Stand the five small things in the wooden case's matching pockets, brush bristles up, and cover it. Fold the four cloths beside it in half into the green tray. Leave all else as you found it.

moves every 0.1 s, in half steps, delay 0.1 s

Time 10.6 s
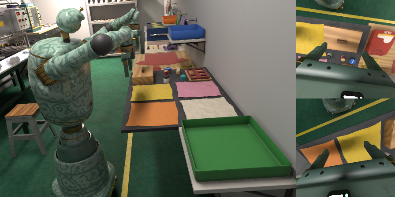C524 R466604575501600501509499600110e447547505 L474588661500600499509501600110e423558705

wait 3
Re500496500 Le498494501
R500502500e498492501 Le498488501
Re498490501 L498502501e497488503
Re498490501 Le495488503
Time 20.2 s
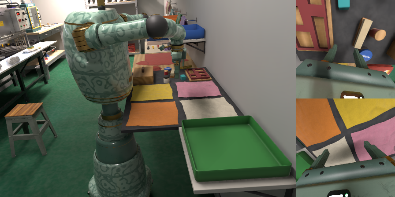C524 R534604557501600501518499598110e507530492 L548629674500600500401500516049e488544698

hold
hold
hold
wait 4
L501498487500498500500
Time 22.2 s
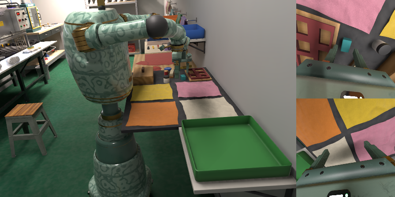C524 R534604557501600501518499598110e507530492 L552632642500600500400500491049e506545685

hold
L499504498
L499510498
L498518501500498500500
L499524502
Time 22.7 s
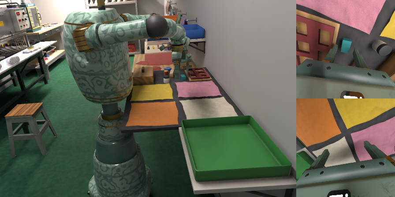C524 R534604556501600501518499598110e507530492 L552633641500600500400500491049e506546685

L499526502
L498524501498500499500
L500518500
L500512500
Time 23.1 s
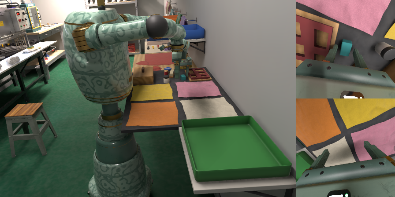C524 R534604556501600501518499598110e507530492 L552639642500600499401500490049e507548684

hold
hold
hold
L498500501500498500496
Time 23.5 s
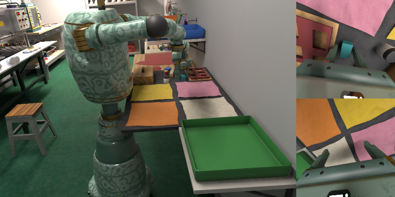C524 R534604556501600501518499598110e507530492 L552640642500600499401500490049e507549684

hold
L500500500500500500496
L500498500
L500498500500500500496
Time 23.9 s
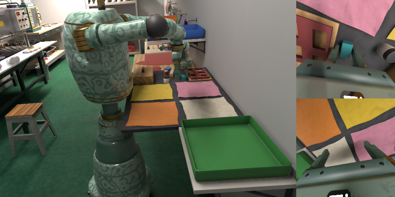C524 R534604556501600501518499598110e507530492 L552640642500600499401500489041e507549684

hold
L498500499500500500496
hold
L500498500500500500496
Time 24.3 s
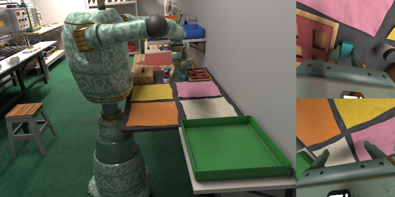C524 R534604557501600501518499598110e507530492 L552640642500600499401500489033e507549684

L500498500
L500498500500500500496
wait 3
L498490501500500500506
L498478501
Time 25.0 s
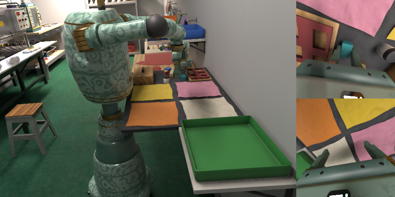C524 R534604557501600501518499598110e507530492 L552640642500600499401500489029e507548684

L502462499
L508454500502502499500
L523462500502504499500
L541476497500506500500
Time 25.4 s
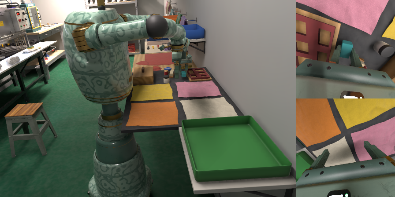C524 R534604557501600501518499598110e507530492 L554632642500600500400500490029e506545685

L555488496500508500500
L561498496502508499500
L555506496501508498500
L545508496499506498500
